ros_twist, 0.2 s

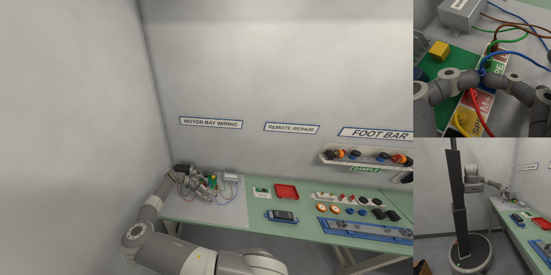R 604 60 890, 8 -83 -55, -100 -10 0, 4, tips 0 -16 159, 30 94 177, 0 12 160, -30 95 176. Base. Camera 26 146 1743, 80 -10 -60, -12 -99 0

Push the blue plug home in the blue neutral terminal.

twist: {linear: {x: 0.000, y: 0.000, z: 0.010}, angular: {x: 0.00, y: 0.00, z: 0.00}}
gripper: {position: 0.000}
thumb: {thumb_x: 0.000, thumb_y: -0.090, thumb_z: 0.055}
index: {index_x: 0.000, index_y: 0.000, index_z: 0.000}
middle: {middle_x: 0.000, middle_y: 0.135, middle_z: 0.090}
ring: {ring_x: 0.000, ring_y: 0.000, ring_z: 0.000}
cmd_vel: {linear: {x: 0.000, y: 0.000}, angular: {z: 0.00}}
